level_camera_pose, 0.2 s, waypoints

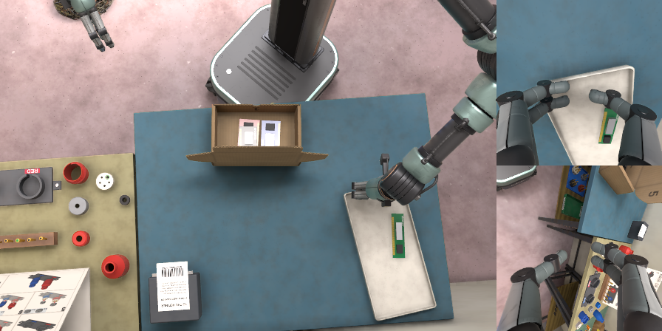R -351 1127 482, 24 79 -56, 33 -61 -72, 36, tips 0 -27 146, 12 26 146, -12 25 146. L 322 1266 122, -1 100 1, 100 1 -4, 25, tips 0 22 130, 12 -21 131, -12 -21 131. Base. Camera 2161, 0 99 15, 100 0 0
R412782371524579444533439428036t500500500i500500500m500500500 L581817280499600501600501496025t500500500i500500500m500500500 B500500500

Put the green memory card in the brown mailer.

Rt500499500m500501500 L589817269500600501600500495025
